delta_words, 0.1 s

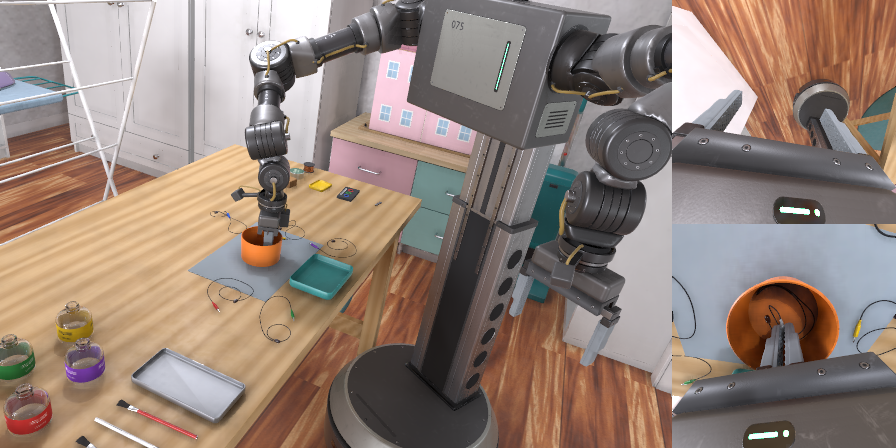R -82 668 1097, 0 100 0, -1 0 100, 5. L 375 443 592, 0 100 0, -59 0 81, 110. Base. Camera 693, 6 46 88, 99 -13 0

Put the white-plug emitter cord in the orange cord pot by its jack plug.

R right 0 open 17 L right 0
